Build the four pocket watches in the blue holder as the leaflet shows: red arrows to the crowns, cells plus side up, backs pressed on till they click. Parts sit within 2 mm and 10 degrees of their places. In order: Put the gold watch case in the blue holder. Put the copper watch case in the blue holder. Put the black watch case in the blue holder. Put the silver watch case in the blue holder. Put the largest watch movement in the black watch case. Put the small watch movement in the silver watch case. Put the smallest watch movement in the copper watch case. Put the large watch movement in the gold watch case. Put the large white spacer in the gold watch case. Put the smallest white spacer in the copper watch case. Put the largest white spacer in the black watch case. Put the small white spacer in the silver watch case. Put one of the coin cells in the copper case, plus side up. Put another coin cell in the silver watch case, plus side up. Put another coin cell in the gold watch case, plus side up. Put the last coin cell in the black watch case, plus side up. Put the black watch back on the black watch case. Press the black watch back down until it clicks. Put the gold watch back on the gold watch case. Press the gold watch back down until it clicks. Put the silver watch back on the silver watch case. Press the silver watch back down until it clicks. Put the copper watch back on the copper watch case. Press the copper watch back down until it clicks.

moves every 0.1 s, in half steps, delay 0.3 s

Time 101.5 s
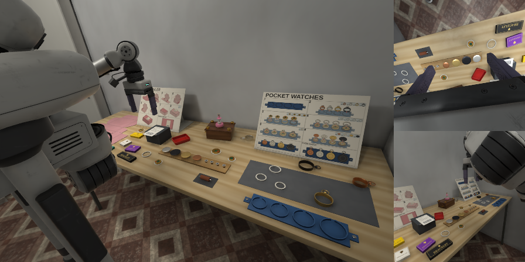C526 R435562426500600500416500554110e353539411

hold
B501498500
B502493500
B504486500
B507479500
B509473500
B511467500
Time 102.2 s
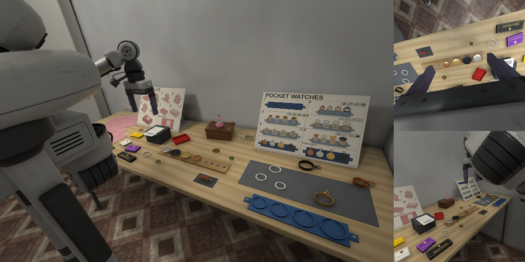C526 R437562426500600500416500554110e356539410

B512463500
B513460500
B513459500
B514458500
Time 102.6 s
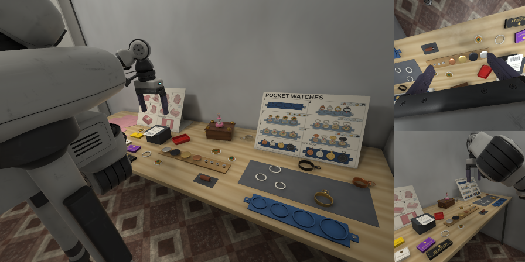C526 R451562422500600500416500554110e369539406

B514459500
B513461501
B511465501
B510470500
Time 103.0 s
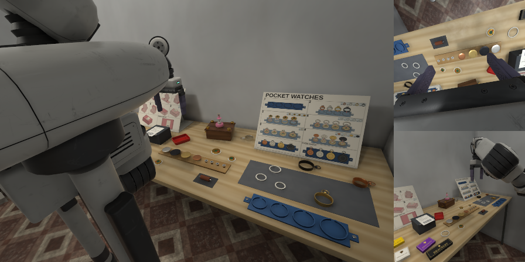C526 R469562417500600500416500554110e387539402

B508475500
B506481500
B504488500
hold
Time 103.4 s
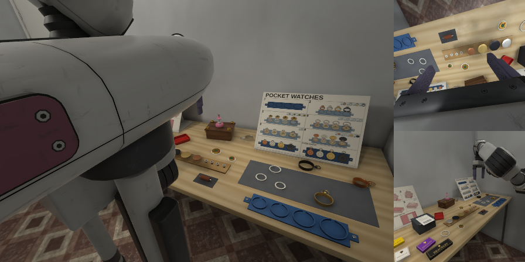C526 R482562414500600500416500554110e400539398

hold
hold
hold
hold
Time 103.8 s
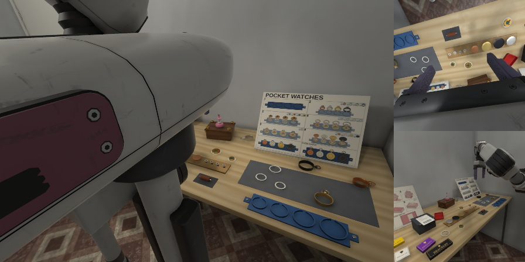C526 R485562413500600500416500554110e403539398

hold
hold
R511506494500500500460
R524514489500500500460
R542526480500500500460
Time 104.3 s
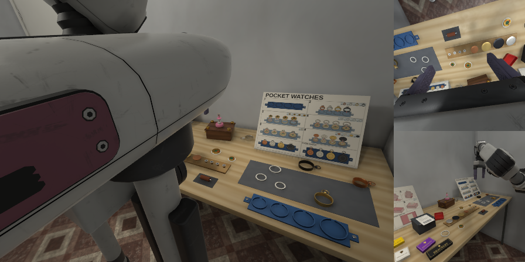C526 R485562413500600500416500554110e403539398

R558536472
R577546460e548478531
R591554453500500500468e565472537
R599560450e583482550
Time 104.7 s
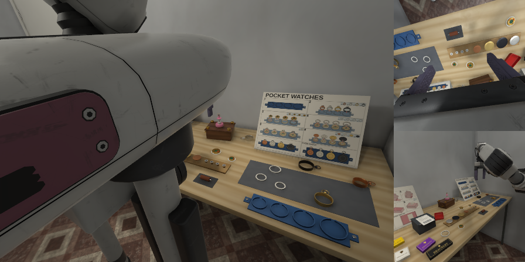C526 R491566410500600500416500554104e408538401

R603562450e600508567
R604564448e616532576
R606564447e624532567
R604564448e631538558
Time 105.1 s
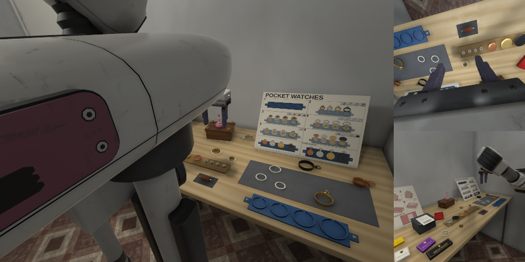C526 R510578401499600500416499554064e425534411

R606562447e637536545
R606562447
R606564447
R604564448
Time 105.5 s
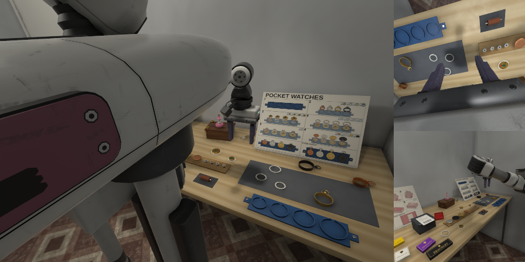C526 R532591390499600500416499554064e452542424

R604564448
R605562450
R607562449
R607564449
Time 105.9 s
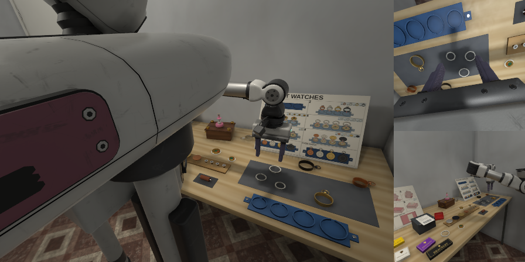C526 R553604379499600500416499554064e479544424

R605564450
R594558454
R578552462
R547544478
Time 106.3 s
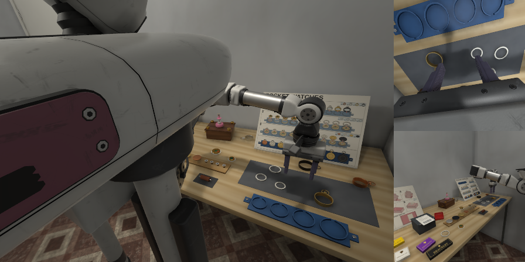C526 R575617369499600500416499554064e504551418

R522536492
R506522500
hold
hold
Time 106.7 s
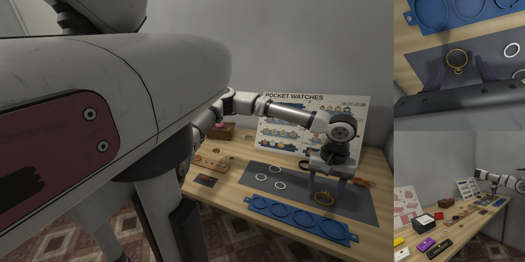C526 R589628362499600500415499553064e516557412

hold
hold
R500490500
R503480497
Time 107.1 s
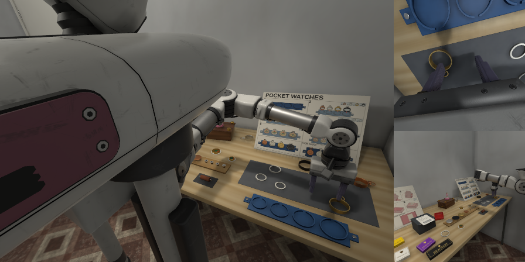C526 R589629362500600500415500553064e516558412

R516478485
R530486472
R541498461
R542508458
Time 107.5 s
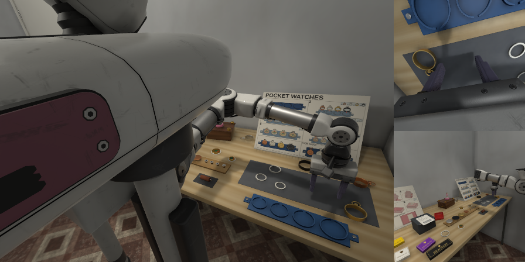C526 R589627362500600500415500553064e517556411

R529518470
R512522487
R504516499
hold
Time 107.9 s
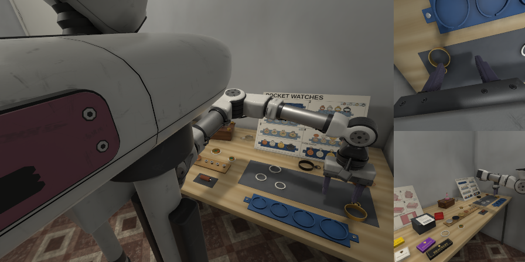C526 R597627354500600500415500553064e525558405

hold
hold
hold
R500486500
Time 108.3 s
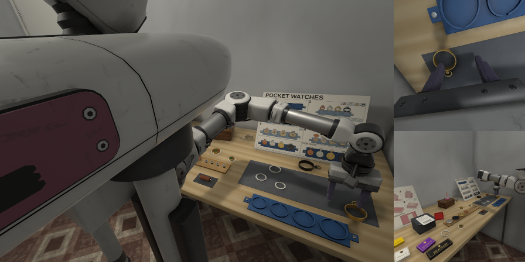C526 R598630353500600500415500553064e526559404

R503476497
R523480483
R541496467
R536514471
R518524487
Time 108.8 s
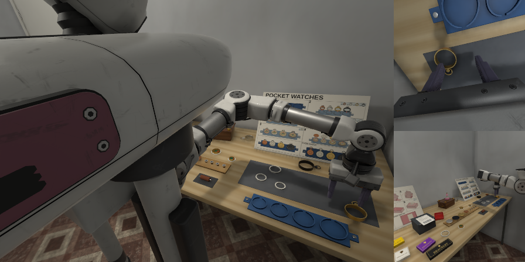C526 R599626353500600500415500553064e527558403

R506518498
hold
hold
hold
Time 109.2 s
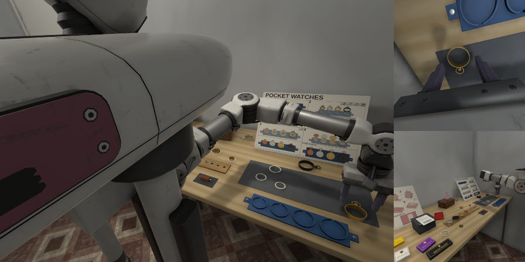C526 R605629348499600500415500553064e532560398

R500500500
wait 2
R499510498
R499520498
R499526498
R500524500
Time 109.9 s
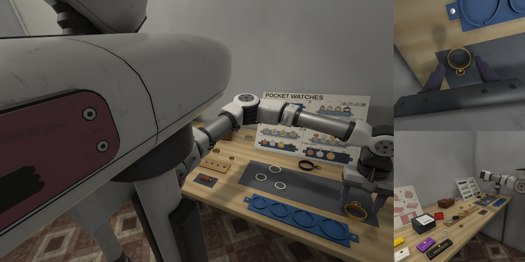C526 R605630348500600500415500553064e532561398

R500520500
R500514500500500500486
R500508500
hold
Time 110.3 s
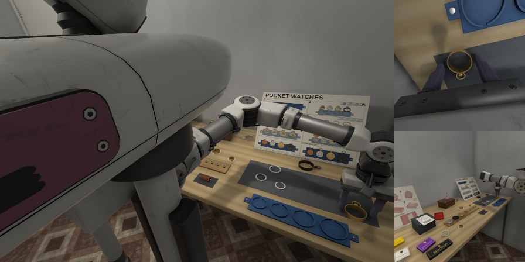C526 R605635348500600500415500553064e532563398

hold
hold
hold
R500486500
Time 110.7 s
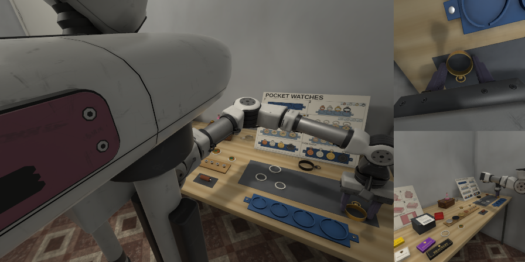C526 R605636348500600500415500553053e532564398

R498470501
R485450499
R466442500500496500500
R431450498500492500500
R397470498500490500500
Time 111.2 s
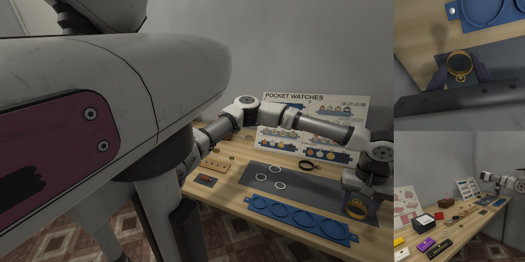C526 R604631348500600500415500553053e531561399

R375488496500488500500
R370498496500488500500
R381510496499488503500
R401520497499490503500
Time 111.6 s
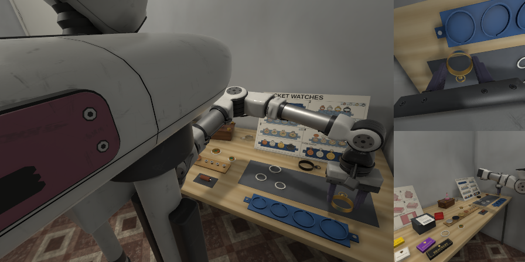C526 R585623347501600500412500548053e520553408

R437528498499492503500
R470528499
R493520498
R499508498500500500500
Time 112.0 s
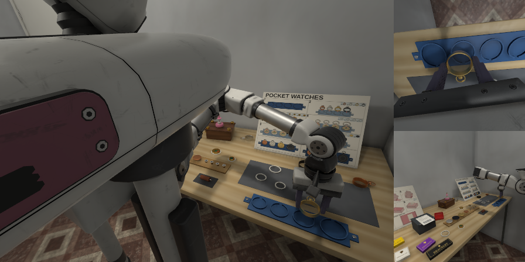C526 R565627347500600500409500541053e509552415

R500502500
hold
hold
hold
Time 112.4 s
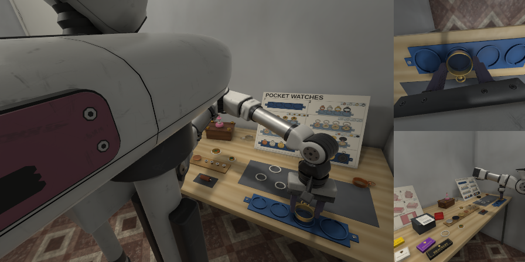C526 R564630346500600500409500541053e509553415

R504506500
R507512502
R505518502
R503518501
R500516500
R500514500
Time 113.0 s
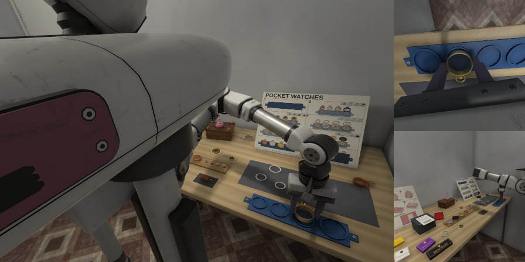C526 R565631347500600500409500541053e510554415

R500510500
R500506500500500500508
hold
hold
